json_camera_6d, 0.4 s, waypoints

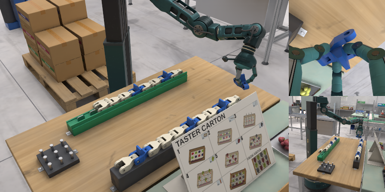R 475 -75 1429, 10 76 64, 69 -52 50, 27, tips 0 -22 152, 19 11 152, -19 11 152. Base. Camera 921, -4 -80 -59
{"arm": {"position": [0.475, -0.075, 1.429], "rotation": [-0.714, -0.394, 0.579, 0.693, -0.516, 0.503], "gripper": 0.027, "thumb": [0.000, -0.022, 0.152], "index": [0.019, 0.011, 0.152], "middle": [-0.019, 0.011, 0.152]}, "base": [0.000, 0.000, 0.000]}

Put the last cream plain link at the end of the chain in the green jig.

{"arm": {"position": [0.429, -0.062, 1.350], "rotation": [-0.469, -0.495, 0.731, 0.861, -0.440, 0.254], "gripper": 0.012, "thumb": [0.000, -0.014, 0.149], "index": [0.009, 0.005, 0.147], "middle": [-0.008, 0.004, 0.147]}, "base": [0.000, 0.000, 0.000]}
